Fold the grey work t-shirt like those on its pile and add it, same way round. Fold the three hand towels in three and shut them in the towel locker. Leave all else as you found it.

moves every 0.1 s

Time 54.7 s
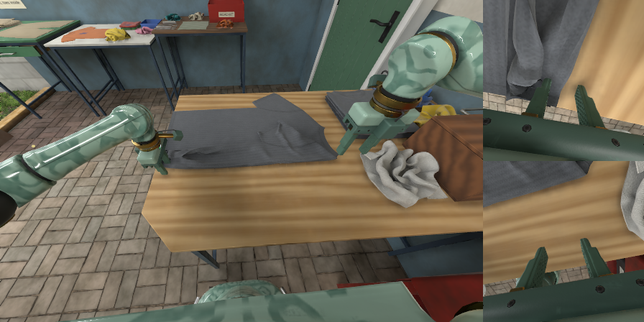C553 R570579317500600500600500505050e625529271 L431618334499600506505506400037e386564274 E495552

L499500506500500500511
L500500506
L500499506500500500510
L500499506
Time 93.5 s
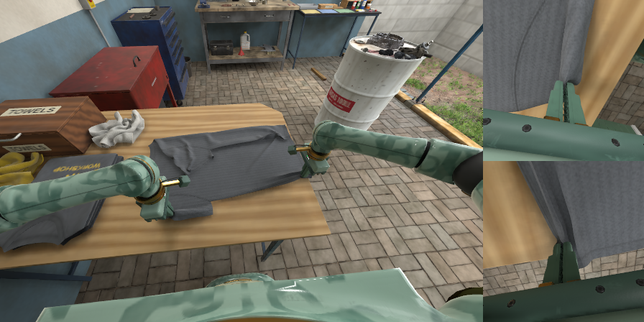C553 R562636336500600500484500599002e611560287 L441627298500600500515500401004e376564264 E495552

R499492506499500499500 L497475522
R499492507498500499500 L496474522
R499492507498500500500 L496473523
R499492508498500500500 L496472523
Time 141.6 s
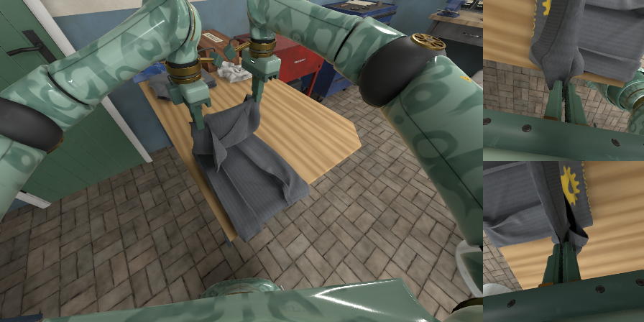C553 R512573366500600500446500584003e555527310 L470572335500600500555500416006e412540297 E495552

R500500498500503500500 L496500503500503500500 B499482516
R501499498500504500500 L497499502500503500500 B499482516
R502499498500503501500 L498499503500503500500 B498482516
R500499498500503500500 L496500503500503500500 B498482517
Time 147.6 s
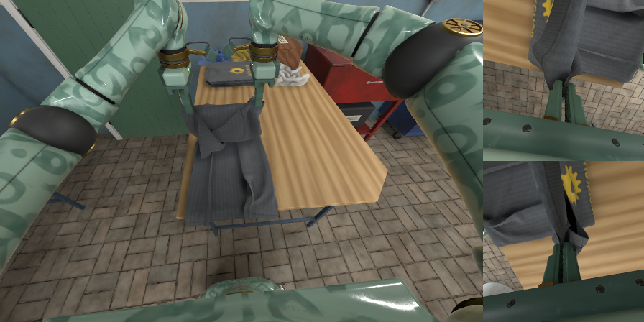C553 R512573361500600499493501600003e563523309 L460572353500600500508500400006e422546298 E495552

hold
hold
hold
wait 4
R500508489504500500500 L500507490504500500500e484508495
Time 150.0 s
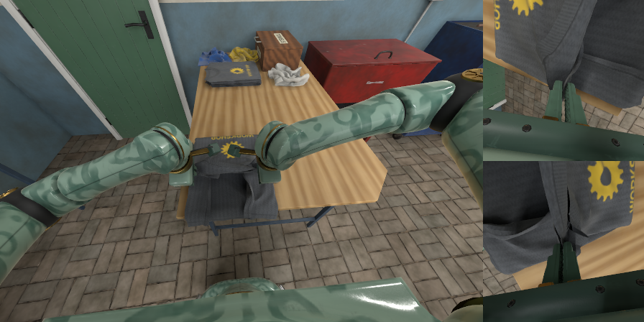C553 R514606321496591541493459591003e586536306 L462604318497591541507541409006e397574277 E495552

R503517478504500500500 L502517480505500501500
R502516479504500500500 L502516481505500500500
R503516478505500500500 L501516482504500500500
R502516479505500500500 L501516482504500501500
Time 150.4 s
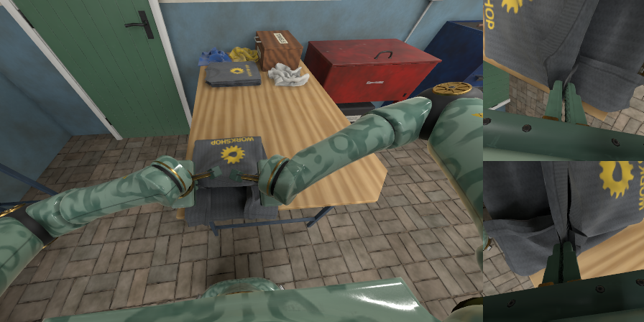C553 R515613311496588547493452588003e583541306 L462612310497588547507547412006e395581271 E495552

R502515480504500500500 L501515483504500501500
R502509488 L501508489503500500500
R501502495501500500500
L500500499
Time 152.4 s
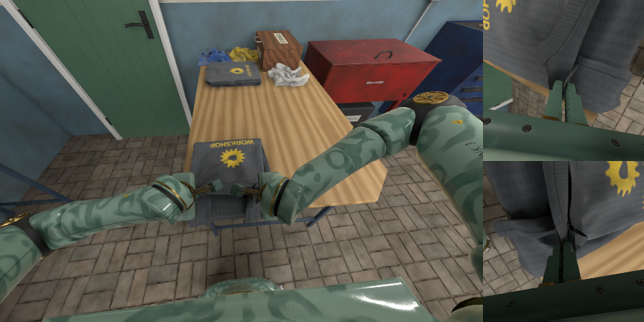C553 R515616307496587549493451587003e580545307 L463615306497587549507549413006e395584267 E495552

R502501486491500499500 L501502486490500500500
R503502484489500499500 L501503484489500499500
R502503485488500499500 L501503485489500499500
R501503488488500499500 L501502488488500499500
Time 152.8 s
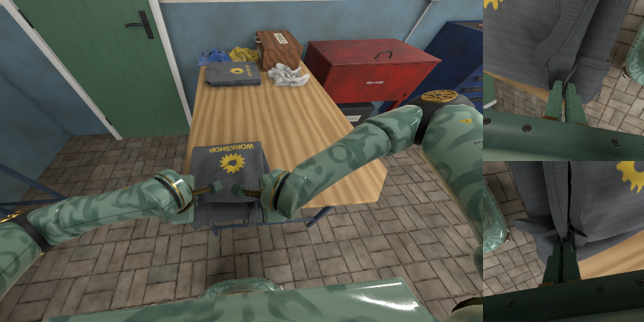C553 R516617301497594534492466594003e582545306 L463616300498594534507535406006e395583269 E495552

R501502491488500499510 L501502491488500499505e502496505
R501502494491500500506 L501503493490499499500
R500503496493500500509 L501503495493499500506
R499503497494500499500 L501502497494500500500
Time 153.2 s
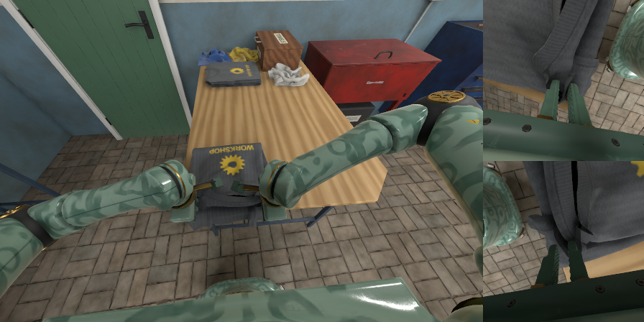C553 R516619299498598522493478597015e584544306 L463617298498598522508522403014e395581271 E495552

R499503497494500499507 L501503498494500499508
R499502498495500500500 L502503498495500499500
R499502497495500500500 L502503497495500500500
R500503493493500499500 L503503493493500500500
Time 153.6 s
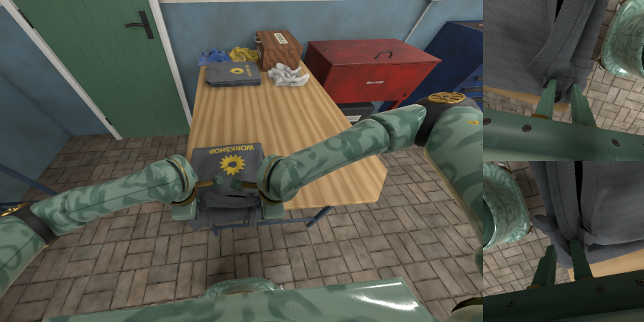C553 R516620297499599514492486599022e584545306 L464619296499599513508514401022e396581272 E495552

R499503489491500499500 L503503488491500499500
R499502485491500499500 L504502484491500499500
R499502483491500500500 L504502482491500499500
R499502484493500500500 L504502483493500499500
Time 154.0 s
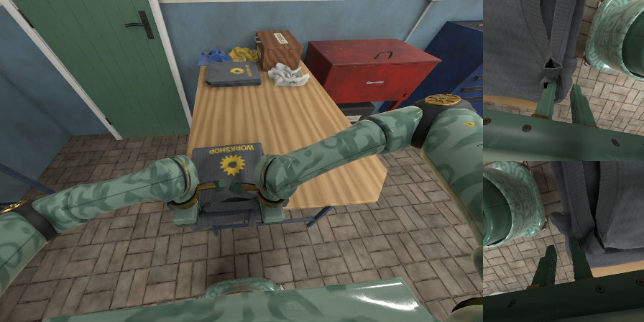C553 R516621291500600500492500600022e584546306 L466620290500600500508500400022e396580273 E495552

R500502485495500500500 L503502485495500500500e501503499
R500502484496500499500 L503502486496500500500
R500502484496500499500 L503502487496500500500
R500502487496500500500 L502502488496500499500
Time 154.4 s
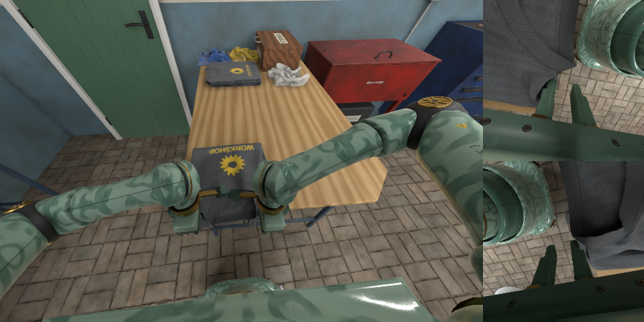C553 R515622285501600494492506600022e582547306 L467621284500600494508494400022e397580273 E495552

R501500490496500500500 L501499490496500499500
R502491493 L499491492
R504481496 L496481494
R506473497 L493473495
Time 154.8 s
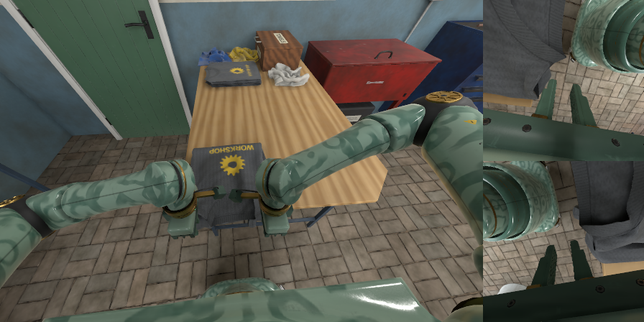C553 R517617282500600492492508599022e583545306 L466616281501600492508492401022e395577274 E495552

R508470498500500500504 L491469496500500500503e491476510
R510473501501499500500 L489473498e490479506
R512478503502499500503 L487478501501500501504e489481502
R516481506502500500500 L485481503502500501500
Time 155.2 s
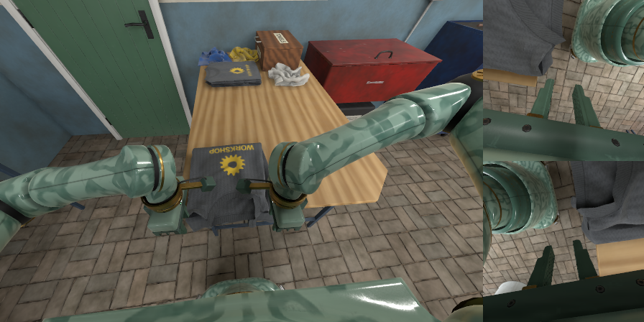C553 R521606283500600494492506599030e588536305 L461605281500600493508493401029e391568276 E495552

R520482509502500499503 L483482504503500500504
R523483512502500499500 L481484506502500500500
R526484515502500500504 L478485508502500501503
R530486517503500500500 L475486510502500501500
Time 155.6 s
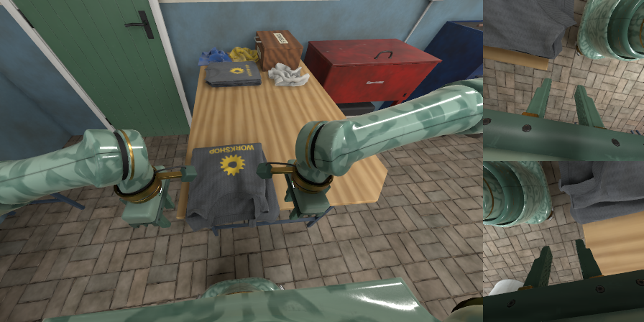C553 R532599289500600497492503600037e600530298 L452598284500600497508497400036e384561273 E495552

R533488519503500500504 L473488510502500500504
R535490522503500500500 L470491512502500500500
R535492522 L471494513502500501500e482497478
R523495514 L482496508
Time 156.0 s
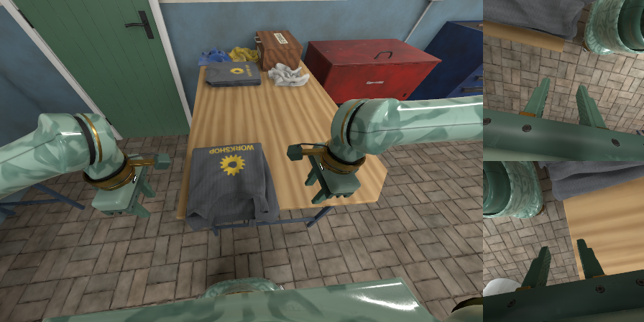C553 R546595297499600499492501600041e616530285 L440595289500600499508499400040e375558264 E495552

R509498505501500499500 L493499503
hold
hold
B499500500
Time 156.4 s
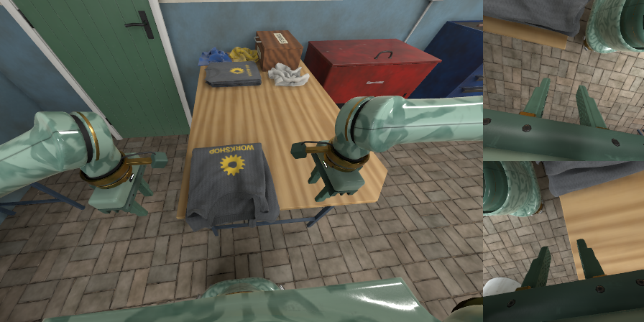C553 R547595298500600500492500600041e617529283 L440595289500600499508500400040e374557263 E495552

R500500500 B493500500
L500499499 B480501499
L500498497501500500500 B466502498
B454503498
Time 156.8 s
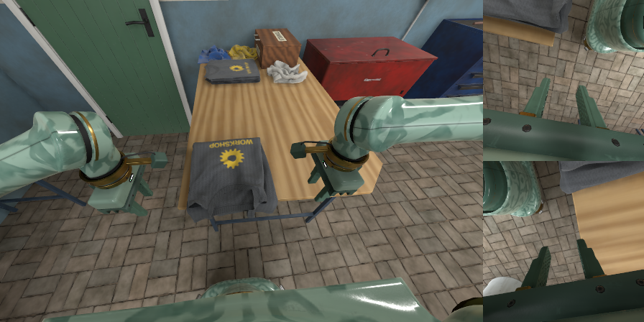C553 R547595298500600500492500600041e617529286 L440595289500600500508500400040e374557265 E495552

B446503498
B441503497
B438503497
B441503497
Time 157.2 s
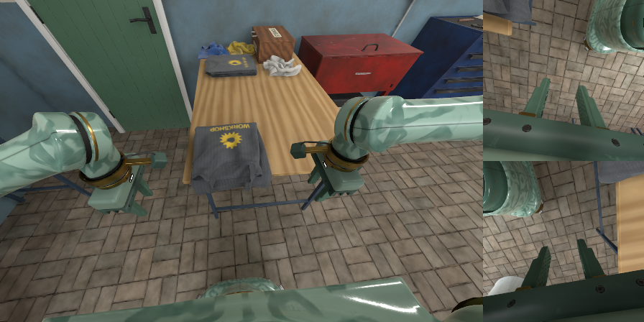C553 R547595298500600500492500600041e617530287 L440595289500600500508500400040e374557266 E495552

L500500500 B447503498
B456502498
B468501498
B482501499
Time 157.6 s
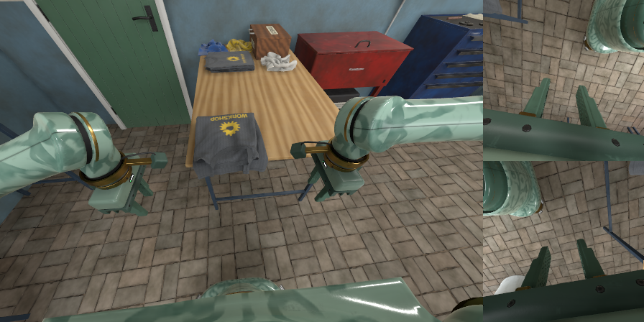C553 R547595298500600501492499600041e617530285 L440595290500600500508500400040e374558264 E495552

hold
hold
hold
hold
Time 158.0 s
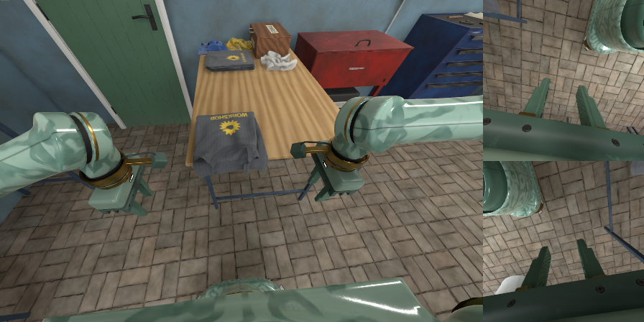C553 R547595298500600500492500600041e617530284 L440595289500600500508500400040e374557263 E495552

hold
hold
hold
hold
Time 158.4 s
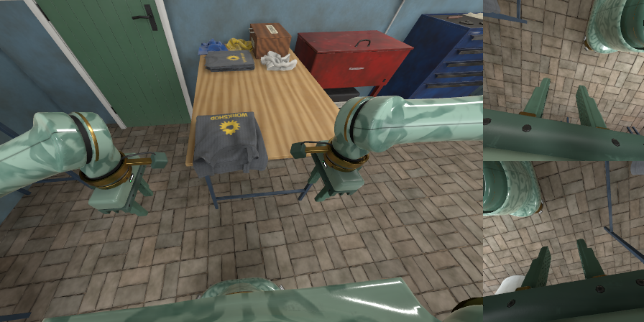C553 R547595298500600500492500600041e617529283 L440595289500600500508500400040e374557263 E495552

hold
R495504510508500501500 L502503511508500501500
R490508520515500501500 L505506522515500502500
R488510524518500502500 L507508527518500502500
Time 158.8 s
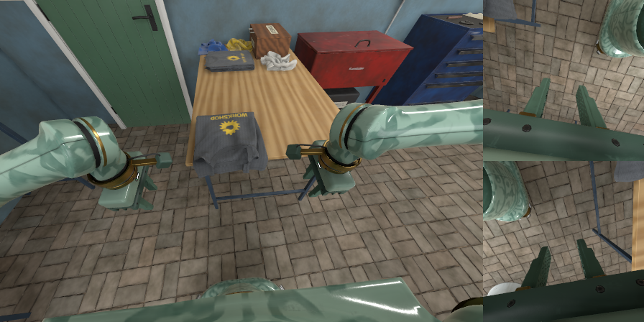C553 R544597303499599514492486599041e616531285 L441597295498599514508514401040e375560263 E495552

R487509524518500502500 L507508527519500501503
R486509522519500502500 L507508525519500501500
R485510522519500502503 L507508525519500502500e512529495
R485510522519500503500 L508508525520500502500e514531494
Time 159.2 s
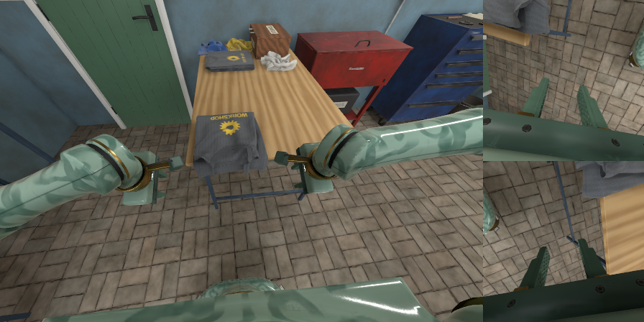C553 R539602313497592540492460591044e612536290 L444600306496592539508539408043e380570263 E495552

R485510522519500503500 L509508525520500502500e514530492
R484510521519499502500 L509509524519500502500
R483509521519499502500 L509509523519499502500
R483509520519500502500 L510509522519499501500
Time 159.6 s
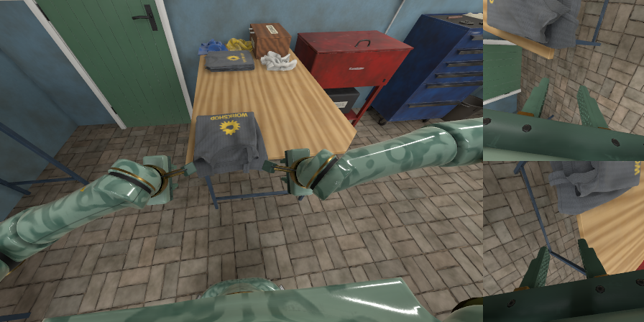C553 R532606323494578563492437577044e606544294 L448604317493578562507563423043e385581259 E495552

R483510519519500502500 L510508522520500501500
R483511519519500503500 L510508522520500502500
R483510518519500503500 L511509521519500502500
R482511516516500502500e478522507 L512510520516501502500
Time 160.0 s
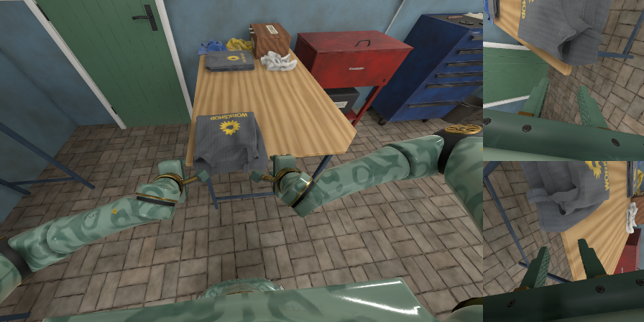C553 R525610331492558581495418558044e598555297 L453608326492558581506581442043e389587257 E495552

R481512515514500501500e477518507 L511511519514501502500
R480512515512500501500 L512511518513500501500
R480513514512500502500 L514512517512500501500
R479514514512500502500 L514514516512501501500
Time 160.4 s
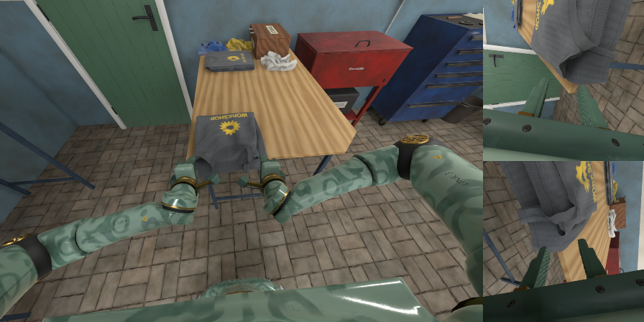C553 R516616337492542590496409542044e588564300 L458613334490542590504591458043e394590259 E495552

R480513512511500501500 L513513515512501501500
R487508507507500501500 L508508509
R495503501
L501499500
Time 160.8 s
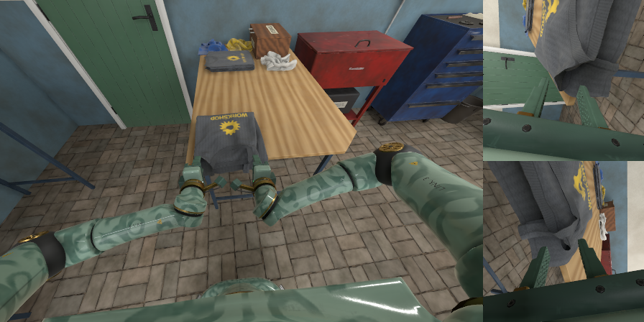C553 R512619340491534594497406534044e581569300 L461616337491535593503594465043e398592260 E495552

R500500499
L500500500501500500500
hold
R500500502 L500497501
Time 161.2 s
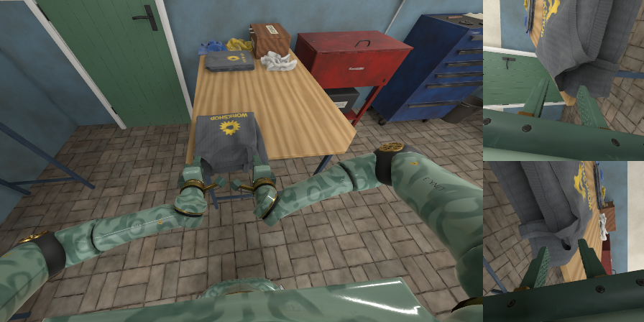C553 R512619340491534594497406534044e581569300 L461616338491534594503594466043e398592260 E495552

R500500508 L500493505
R500501511e497492505 L499491509
R500500511 L499492510
R500499510 L499495510
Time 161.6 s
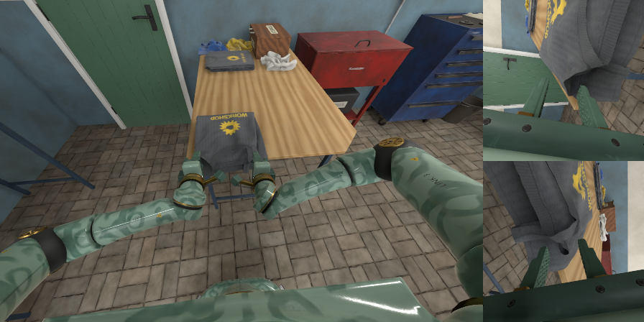C553 R512620344491534594497406534044e580567301 L460613341491534594503594466043e398591262 E495552

R499498509 L499498509
R499497508 L499499509
R499496507 L499499509
R499496507 L499500509
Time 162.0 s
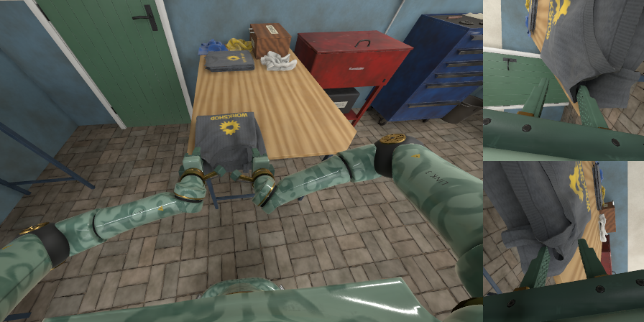C553 R512619348491534594497406534044e580565302 L460613346491534594503594466043e398590264 E495552

R499496507 L499500509
R499496507 L499500509
R500496506 L499501508e500495507
R500497506 L499501508
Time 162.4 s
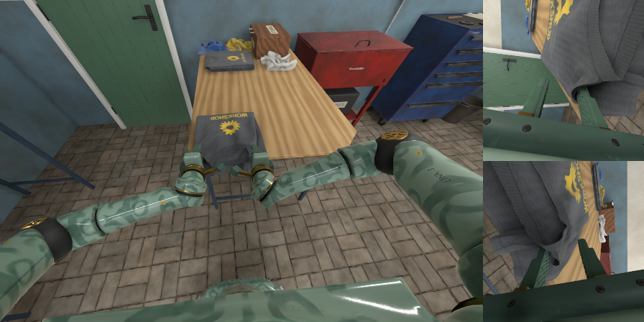C553 R511617351491534594497406534044e579563303 L460613349491534594503594466043e399588266 E495552

R499497506 L499502508
R499497504 L499501506
R500498502
hold
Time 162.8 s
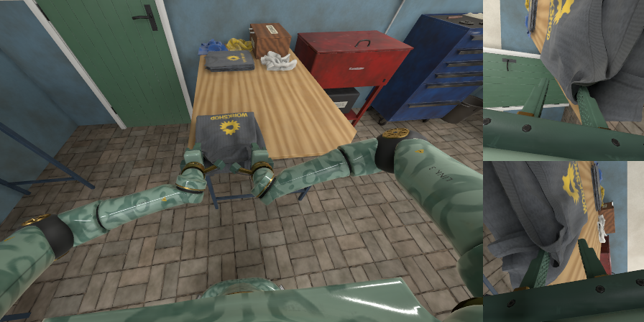C553 R511616353491534593497406534044e579562303 L459614351491534594503594466043e399587268 E495552

L501499499500500500503
hold
L500500500
hold
hold
